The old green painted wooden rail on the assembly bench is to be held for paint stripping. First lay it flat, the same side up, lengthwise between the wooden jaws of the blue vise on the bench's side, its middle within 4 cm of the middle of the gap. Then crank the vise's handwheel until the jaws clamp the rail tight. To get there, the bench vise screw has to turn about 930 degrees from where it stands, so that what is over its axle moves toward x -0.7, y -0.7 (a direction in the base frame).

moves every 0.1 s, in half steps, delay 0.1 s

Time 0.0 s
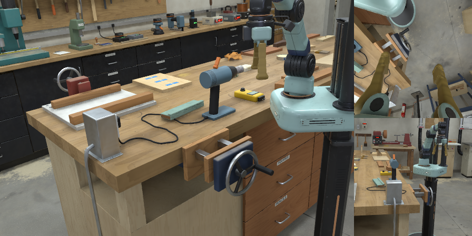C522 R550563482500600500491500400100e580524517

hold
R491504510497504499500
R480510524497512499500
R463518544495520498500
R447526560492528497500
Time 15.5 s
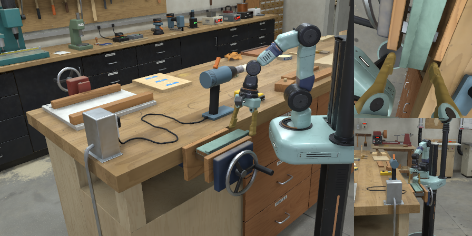C522 R548627535482598491433495574078e604547537

R509458461508460494500
R513480449510450493495
R514494442510446493500
R514498442510446493489
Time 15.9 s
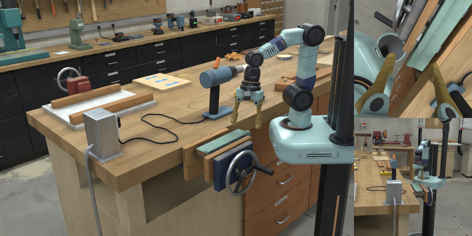C522 R550622526489599493413493548078e604547539

R514498442510446493500
R514496442510446493492
R514496442510446493500
R517498443510446493493
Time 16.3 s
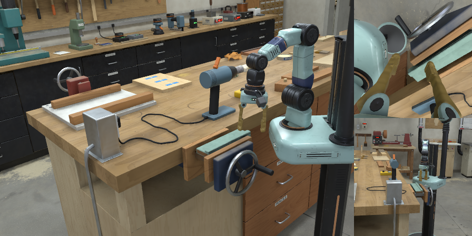C522 R553621514495600499401495511060e599547538

R517502443510444493500
R517506443510446493496
R516514445510446493500
R518524451510446493500
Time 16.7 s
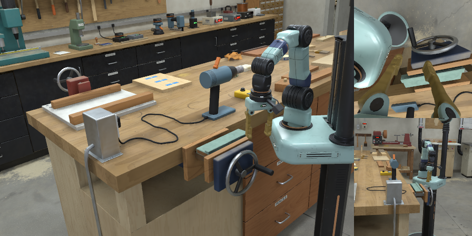C522 R556622502498600507404500473050e592547532

R519534457510446493500
R519544463510448493500
R520556472508458494500
R516546482503476497500
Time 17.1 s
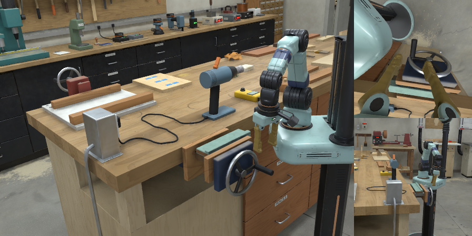C522 R560631495498599515419507441050e587550523

R508522494
R502504499497498499500
hold
hold
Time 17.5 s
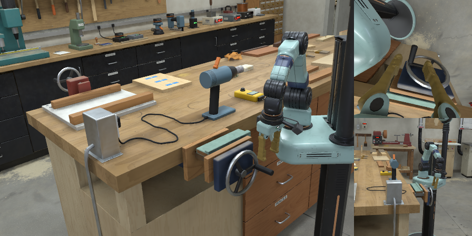C522 R561634494499599514422508438050e587550522

R499518503507498495494
R500536504513496490492
R498552505516496487500
R499558507517496488500
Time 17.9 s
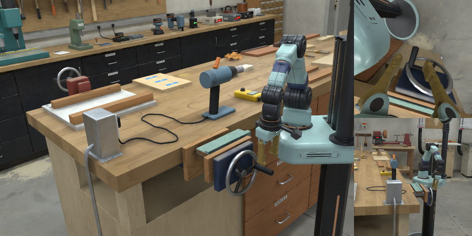C522 R561640494504598522424517438049e582554516

R499558509510496493500
R502554510
R503544512
R502530510
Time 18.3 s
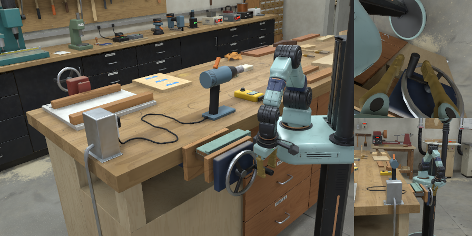C522 R561652497507596527426523437042e578559510

R502516504
hold
hold
R500498500500500500460
R500498500500500500460
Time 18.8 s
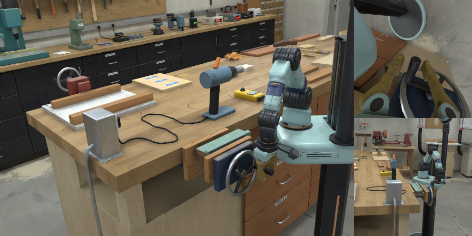C522 R561654497507596526426523437042e577559509

R500500500500500500460
hold
hold
R500500500500500500472
